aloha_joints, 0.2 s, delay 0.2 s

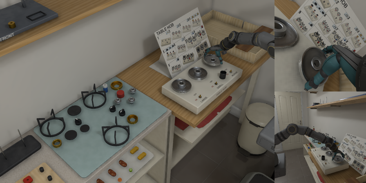R joints 10 50 -13 68 40 31 -43, 651 -150 89, 1 1 -100, 100 -3 1, 81, tips 12 -21 98, 17 96 100, 4 95 103. Torso joints 584. Base. Camera -85 1202 1159, 54 -52 -66, -71 -70 -3
[0.183, 0.874, -0.235, 1.194, 0.704, 0.543, -0.756, 1.00, 0.012, -0.021, 0.098, 0.017, 0.096, 0.100, 0.004, 0.095, 0.103, 0.584, 0.000, 0.000, 0.000]

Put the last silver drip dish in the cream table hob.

[0.200, 0.898, -0.202, 1.214, 0.726, 0.488, -0.789, 1.00, 0.012, -0.016, 0.100, 0.018, 0.087, 0.104, 0.004, 0.088, 0.104, 0.584, 0.000, 0.000, 0.000]
